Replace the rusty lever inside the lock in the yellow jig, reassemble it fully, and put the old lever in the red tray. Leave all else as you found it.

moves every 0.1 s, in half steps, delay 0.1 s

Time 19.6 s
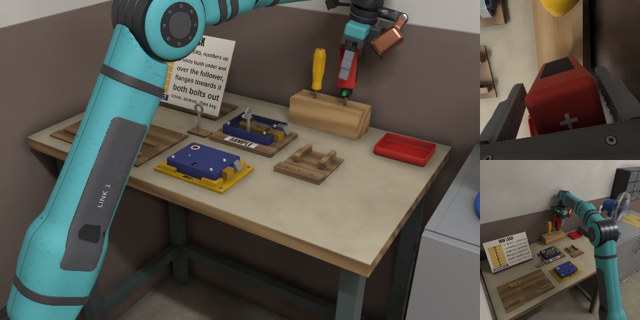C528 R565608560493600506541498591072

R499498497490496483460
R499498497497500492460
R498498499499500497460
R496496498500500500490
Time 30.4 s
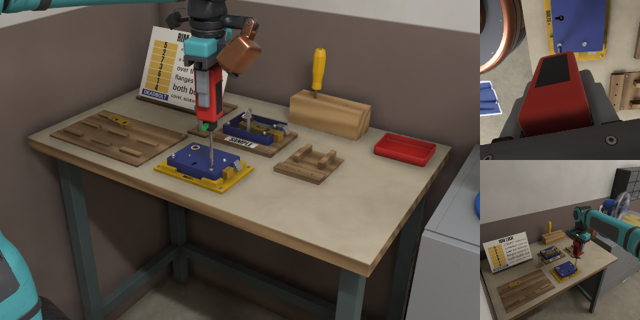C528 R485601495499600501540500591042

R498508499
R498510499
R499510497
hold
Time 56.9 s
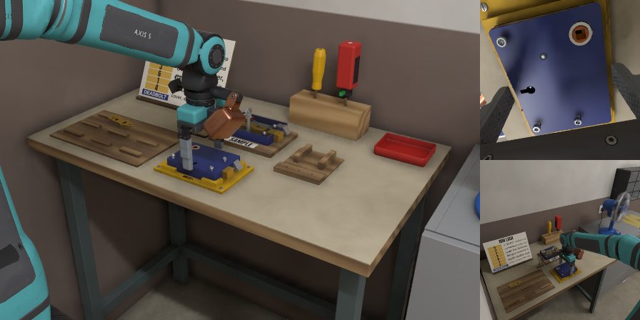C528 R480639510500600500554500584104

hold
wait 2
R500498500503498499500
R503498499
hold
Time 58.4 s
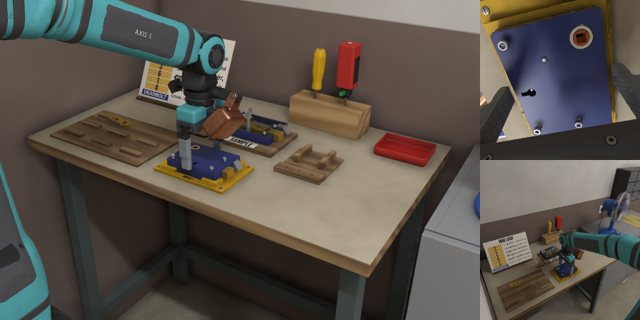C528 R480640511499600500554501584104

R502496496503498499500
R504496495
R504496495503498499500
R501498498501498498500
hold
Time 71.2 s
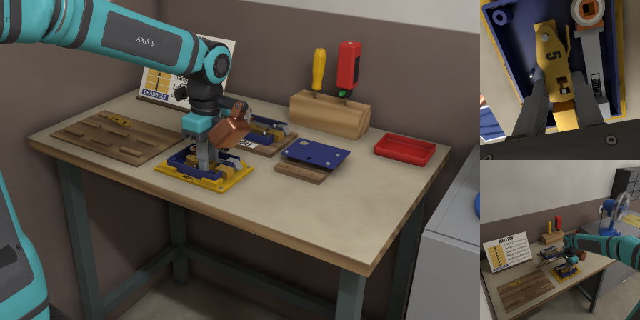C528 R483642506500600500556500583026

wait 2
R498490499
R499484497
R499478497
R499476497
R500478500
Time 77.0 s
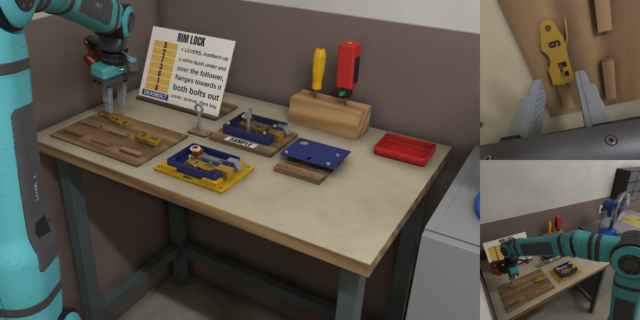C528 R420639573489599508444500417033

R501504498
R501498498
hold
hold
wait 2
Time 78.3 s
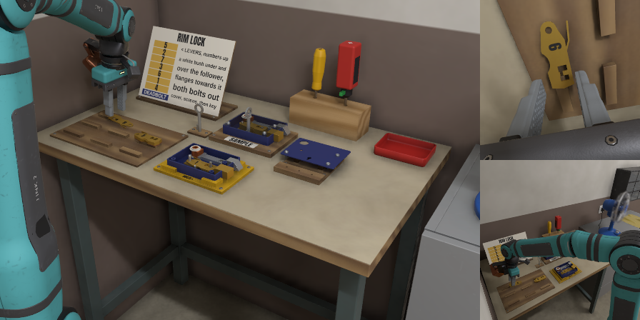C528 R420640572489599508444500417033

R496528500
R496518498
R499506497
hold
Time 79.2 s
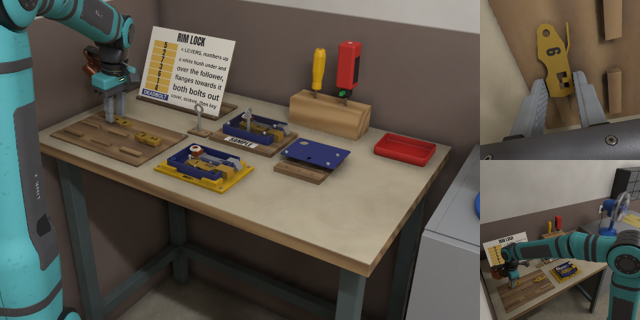C528 R420644573489599508445500417025

R501498498500500500496
hold
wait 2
R501478498
R502456494500504500500
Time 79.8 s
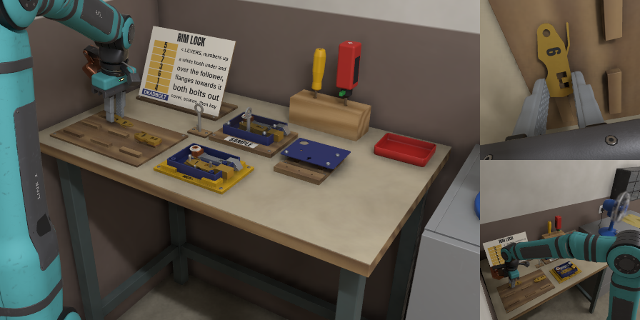C528 R420644573489599507445500417025

R518430477497526501500
R537422457495552502500
R562442435490584502500
R577472419488606504500
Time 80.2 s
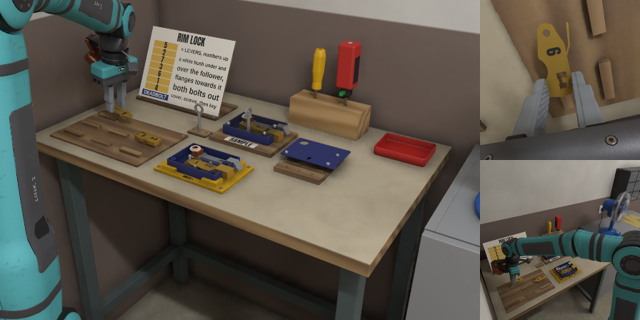C528 R424633569490599508430498429025

R585496410485618505500
R588500407486622503500
R588502407487622501500
R586502406487622501500
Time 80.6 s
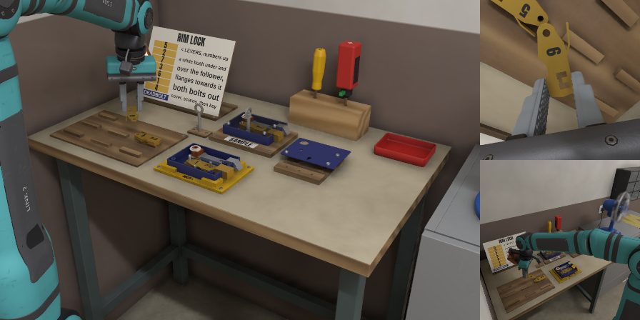C528 R440631551492600506400492501025

R586502406489622500500
R586502406489622500500
R586500406490622498500
R588502407490624498500
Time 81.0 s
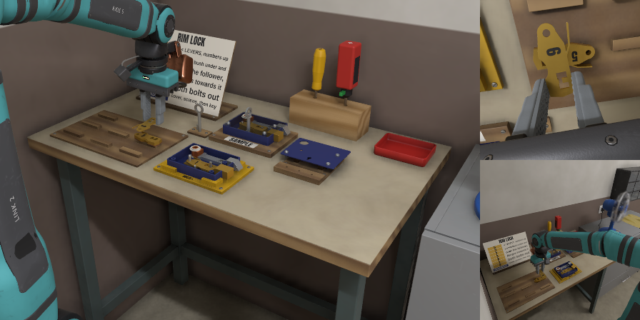C528 R455632535494600504428493569025

R588502407492624499500
R586502406492624499500
R586502406493622497500
R586504408493620497500
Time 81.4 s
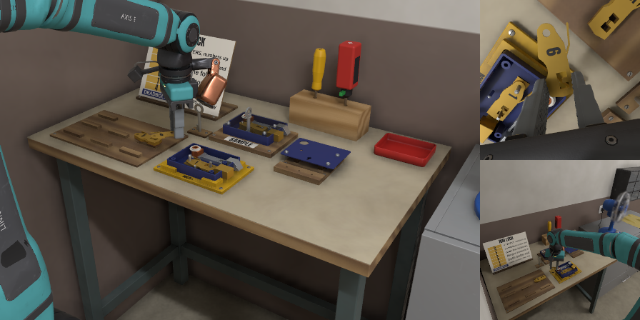C528 R468632521496600503485497599025

R581512414493612495500
R569522427495598496500
R544528451497564497500
R521526476499532497500
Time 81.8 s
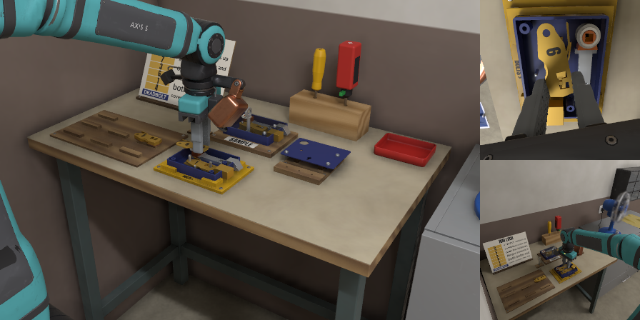C528 R482635507499600501549500587025

R505516493
hold
hold
hold
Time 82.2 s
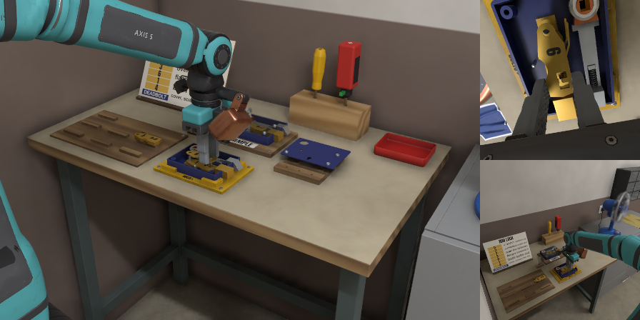C528 R483638506500600500555499583025

hold
hold
R498498499
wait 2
R498500499
R498504499
R497506501
R498506499
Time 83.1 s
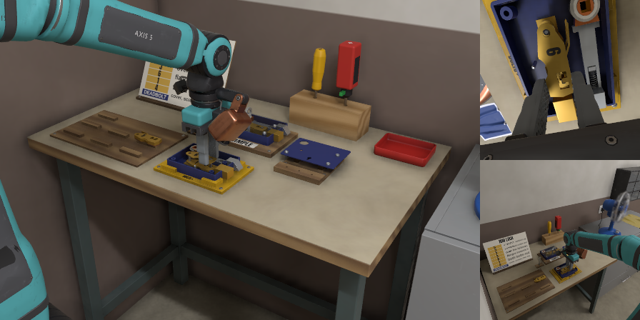C528 R483639506500600500555500583025

hold
R499502497
R498502499
R498504499
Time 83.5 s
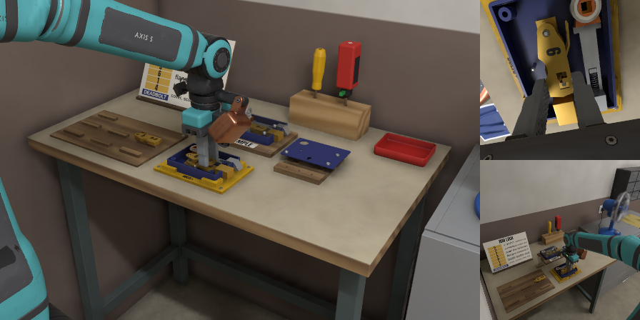C528 R483640506500600500555499583025

R498504499
R498506499
R498510499
R498512499
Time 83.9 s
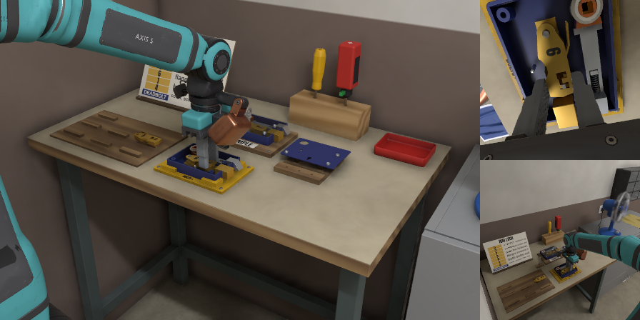C528 R483641506500600500555499583025

hold
R498504499
hold
hold
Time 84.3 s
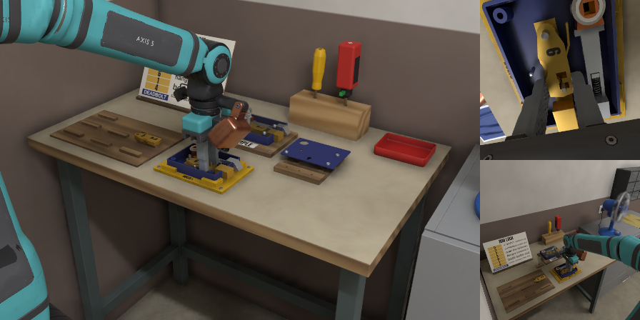C528 R483642506500600500555500583025

R498498499500500500510
R498498499500500500508
hold
hold
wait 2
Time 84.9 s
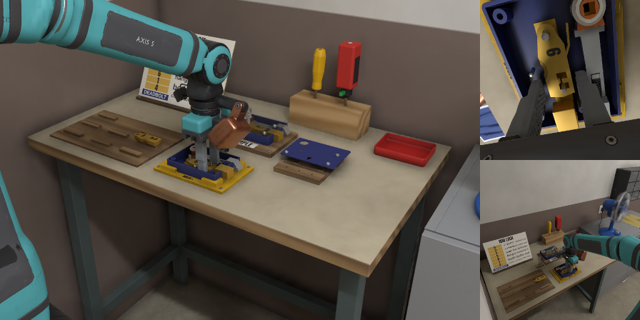C528 R483642506500600500555500583033

R498482499
R495452502
R474436522
R442444552
R413468579
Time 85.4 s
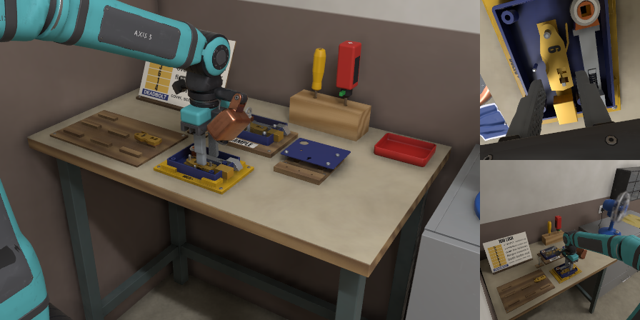C528 R479634509500600500556499583033

R399484593
R394490595
R394490595
R401500587501500503500
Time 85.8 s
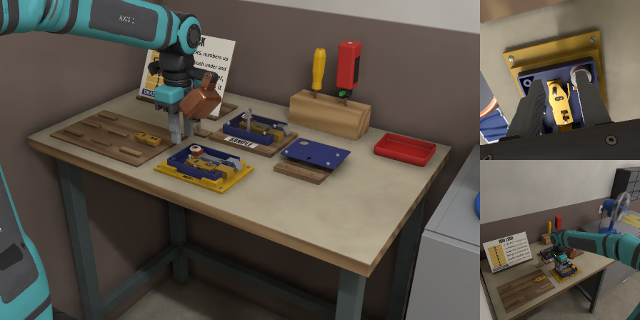C528 R464632524501600500555500583033

R417520574
R442532552
R469530528
R488518508
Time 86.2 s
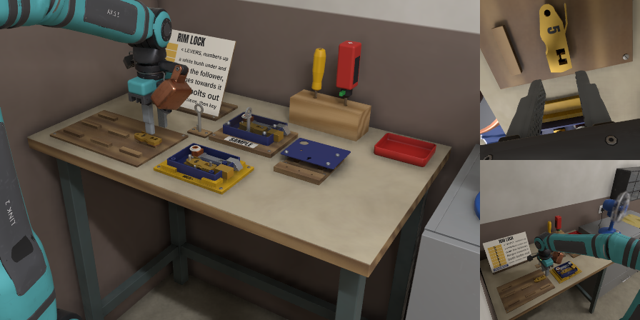C528 R450635536500600500555500583033

R498508499
hold
hold
hold
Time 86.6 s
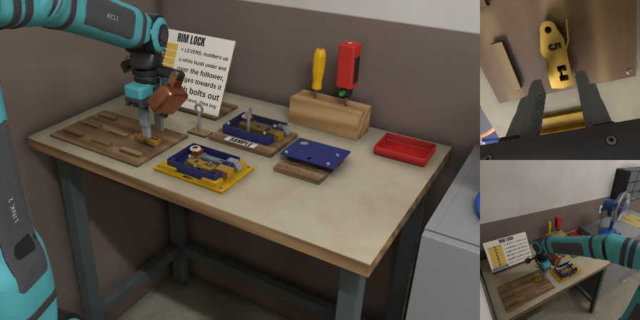C528 R450637537500600500555500583033

hold
R499516497
R499532497
R499536497
R500522500
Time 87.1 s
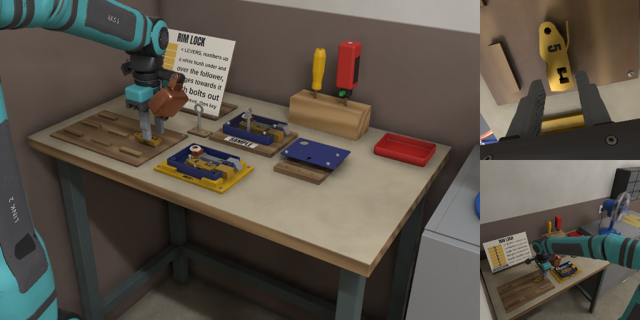C528 R450641536500600500555500583033

R500508500
hold
R499498497
hold
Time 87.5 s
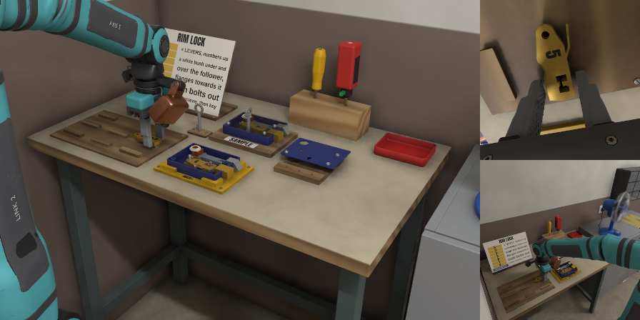C528 R450643537500600500556500583033

hold
hold
R501498498500500500483
hold
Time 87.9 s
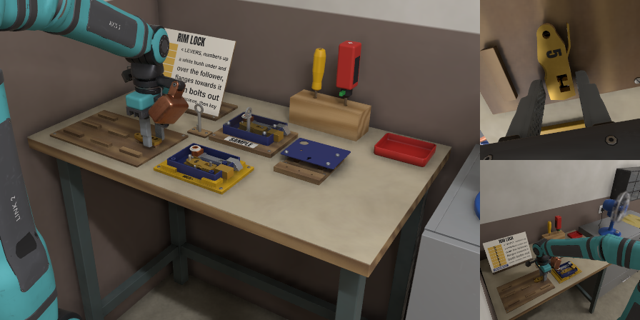C528 R450643536500600500555500583025

hold
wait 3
R498486499
R498474499
R498468499
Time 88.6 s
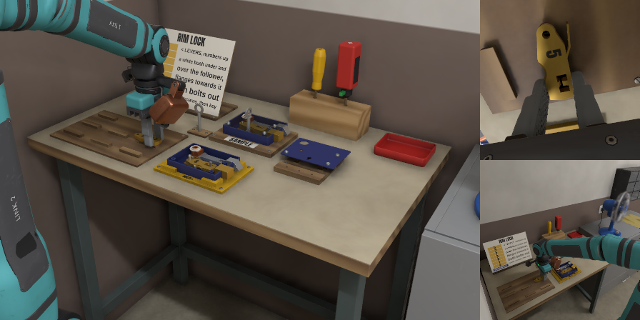C528 R450642536500600500556500583026

R501474498
R501484498
hold
hold
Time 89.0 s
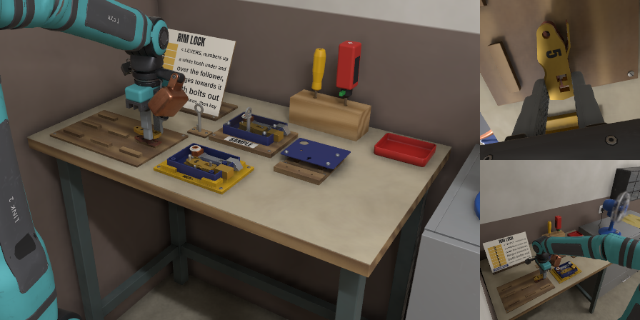C528 R450638536500600500555500583026

hold
R513470484
R533446466
R568448435
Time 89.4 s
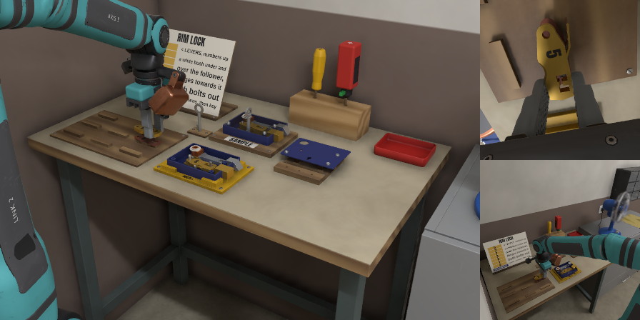C528 R453633533500600500555500583026

R596474410
R615500394
R619508389
R611516394
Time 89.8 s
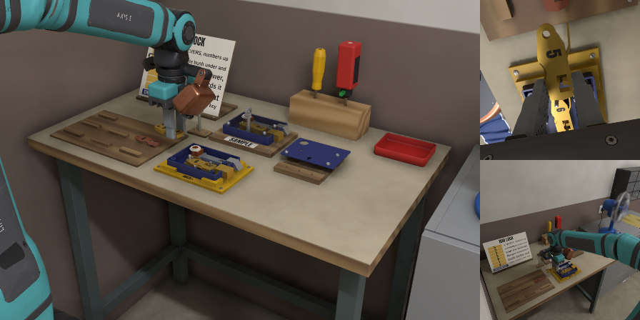C528 R470632518499600501555500583026

R596522408
R565526438
R533526468
hold
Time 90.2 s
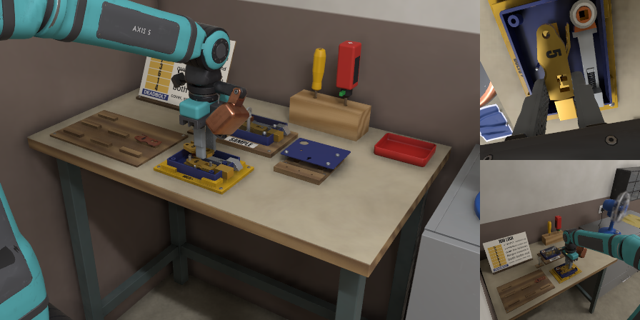C528 R483636506499600501556500583026

R499508497
hold
hold
hold
hold
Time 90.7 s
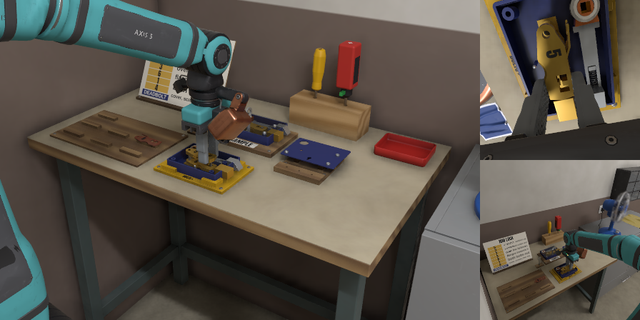C528 R483638506500600500555500583026

R498502499
R498504499
R498506499
R500504500
hold
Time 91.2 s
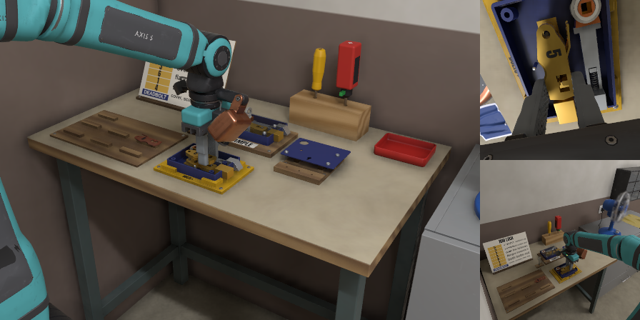C528 R483639506500600500555500583026

R501502498
R499504497
R498510499
R498510499
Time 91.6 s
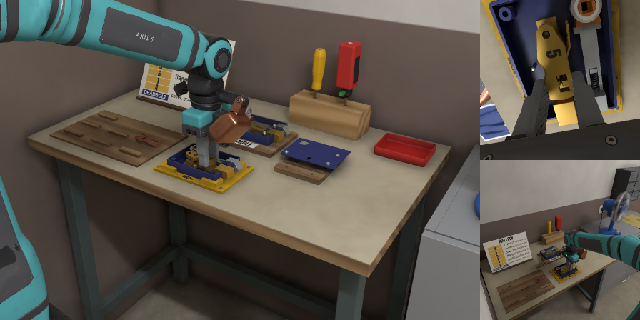C528 R483640506500600500555500583026

R498510499
R498506499
hold
hold
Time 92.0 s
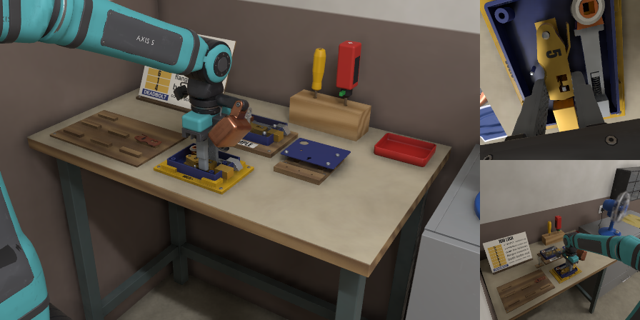C528 R483642506500600500555500583026

hold
R498498499500500500510
R498498499500500500507
hold
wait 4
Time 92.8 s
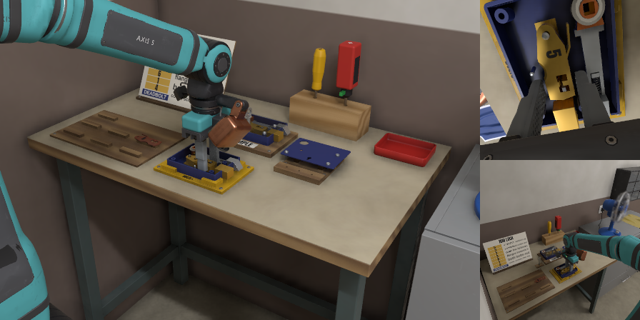C528 R483642506500600500555500583033

R501498498
R503484499
R509456499
R534438507500500500540
R576446516501500498540
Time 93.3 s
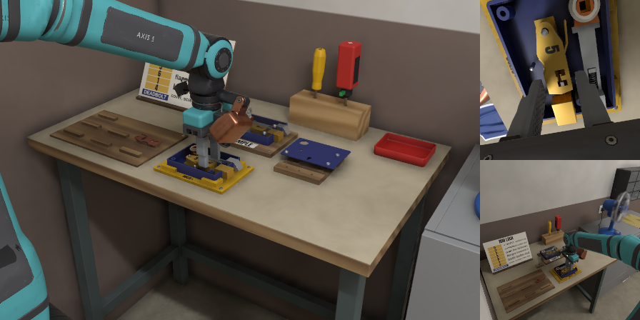C528 R485636506500600500555500583033

R615468526500500500540
R639486531500498500540
R642490533500498500531
R643490531
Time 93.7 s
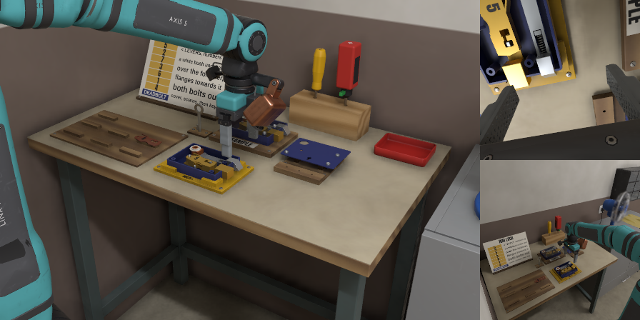C528 R507632511499600500555500584104

R641490530
R641492530
R632500531
R615516526
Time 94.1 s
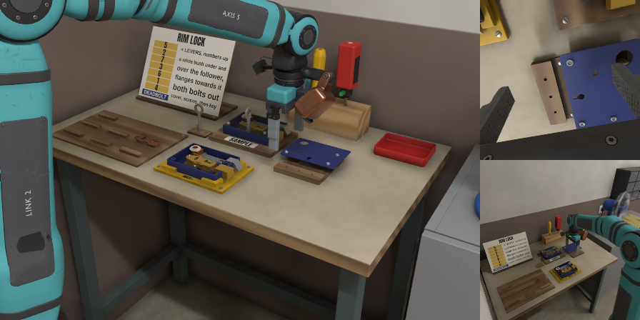C528 R531631517499600500555500584104

R583528519
R544530509
R514518503
R498508499
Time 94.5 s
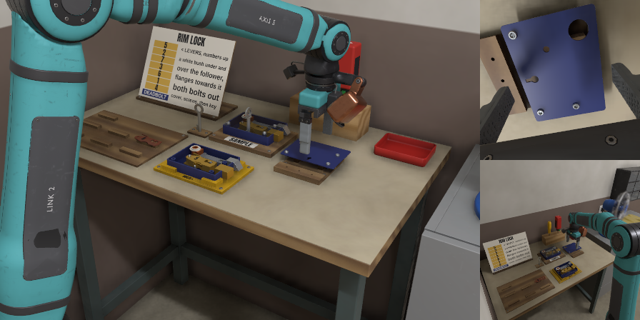C528 R542636520499600500555500584104

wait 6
R497496501
hold
hold
hold
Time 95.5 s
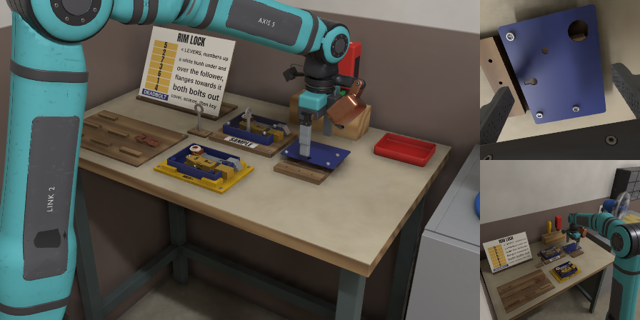C528 R542636520500600500555500584104

R496514498
R496530498
R496534498500502500500
R498520499
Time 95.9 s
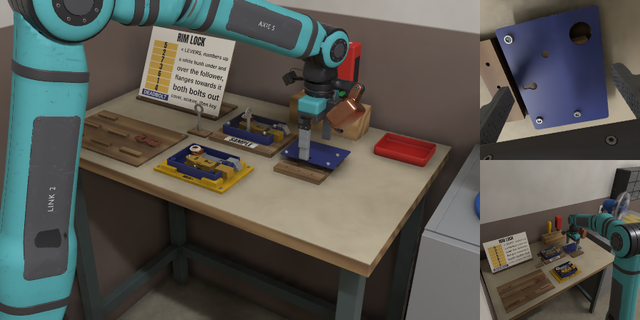C528 R542641520500600500555500584104

hold
hold
hold
R498498499500500500493
hold
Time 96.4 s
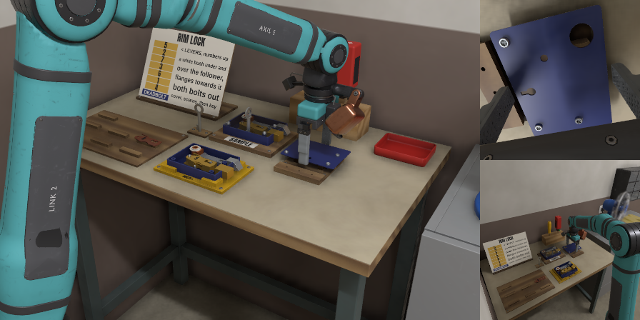C528 R542642520500600500555500583104

R498498499500500500493
hold
hold
hold
R496476498500500500493
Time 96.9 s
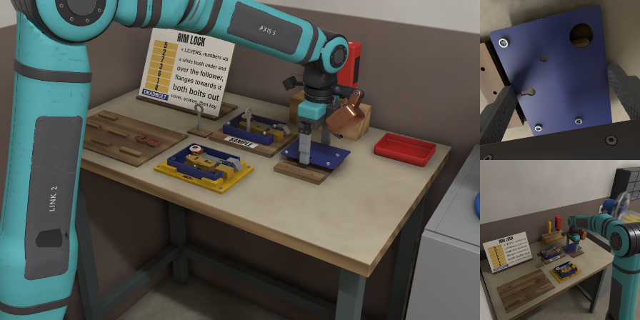C528 R542642520500600500555500583096

R490454498500500500504
R459432494
R418430488
R376448481
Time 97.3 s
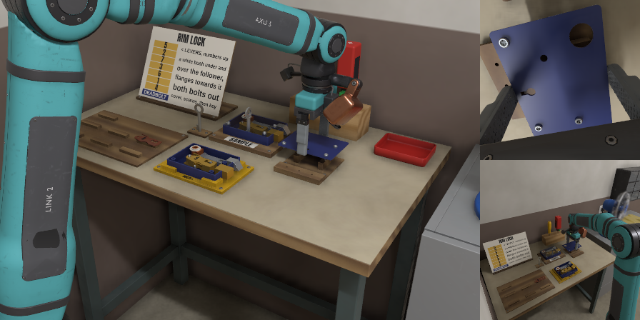C528 R537633519500600500555500583096

R352470476
R341490476500500500500
R339496475
R338496474
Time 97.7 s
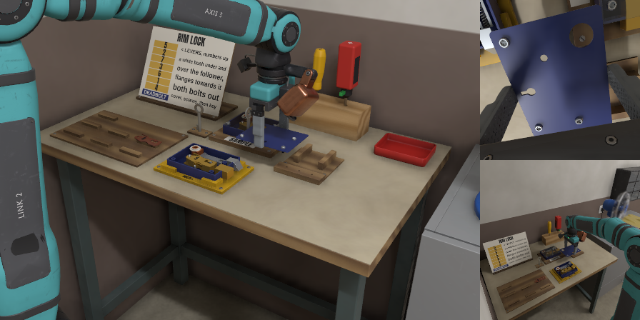C528 R510630515500600500556500583096

R339498475
R354510477
R376526481
R421534487
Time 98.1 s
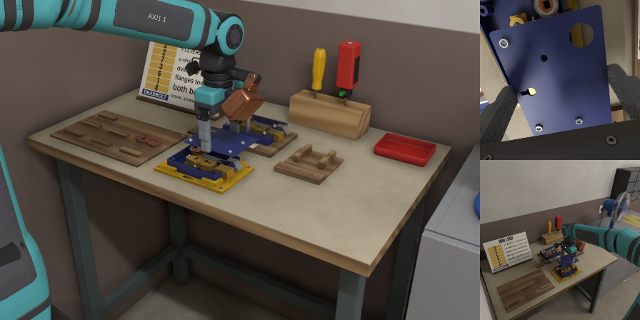C528 R484631511501600500556499583096

R461530495
R490518498
hold
hold
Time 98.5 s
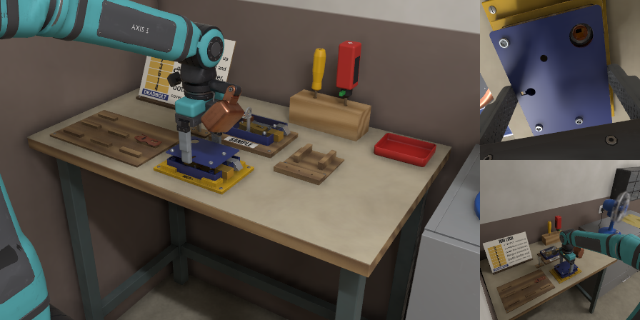C528 R480636510500600500555500583096

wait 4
R501498498
hold
hold
hold
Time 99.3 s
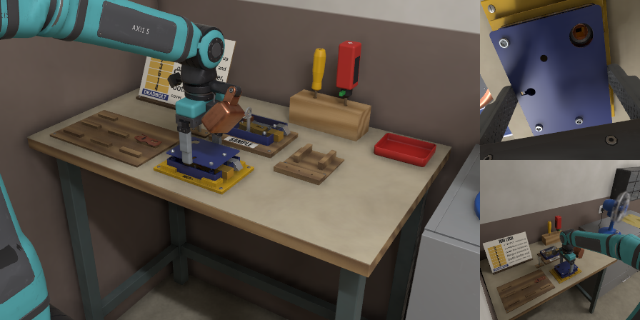C528 R480636510500600500555500583096

hold
R500498500
R500502500
R500504500
R499506497
R499504497
R499504497
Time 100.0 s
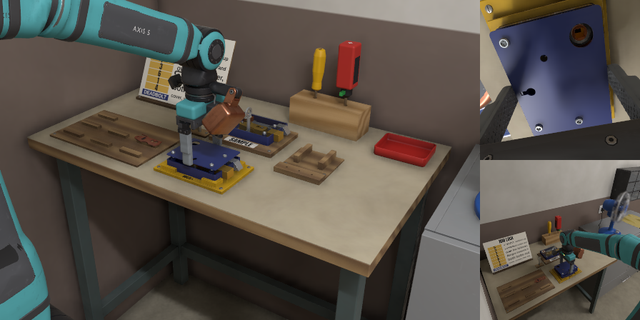C528 R480637510500600500555500583096

R498504499
R498504499
R500504500
R500504500
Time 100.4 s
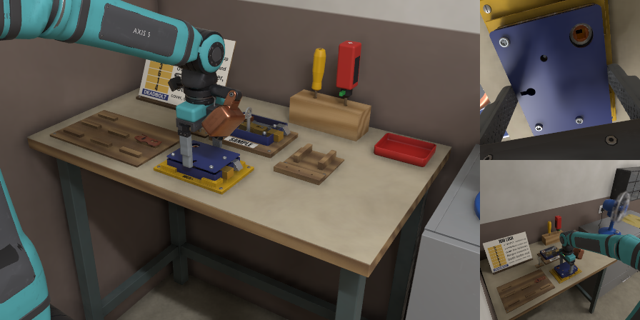C528 R480639510500600500555500583096

hold
hold
R499498497
hold
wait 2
